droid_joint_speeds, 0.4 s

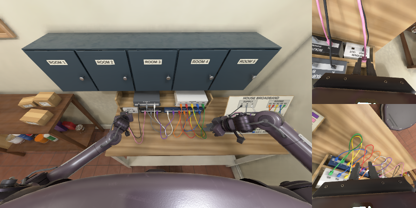R joints -22 64 11 118 -65 -14 57, 404 -310 183, 32 32 -89, -70 72 0, 25. L joints 5 38 -45 104 25 -56 45, 533 219 121, 72 17 -67, -23 97 0, 14. Torso joints 785. Base. Head 0 52. Camera 129 -1 769, 61 0 -79, 0 -100 0

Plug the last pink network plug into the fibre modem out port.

[0.00, 0.00, 0.00, 0.00, 0.00, 0.00, 0.00, 0.77, 0.09, -0.14, 0.11, -0.32, -0.60, 0.41, 0.00, 1.00, 0.000, 0.000, 0.000, 0.000, 0.00, 0.00]
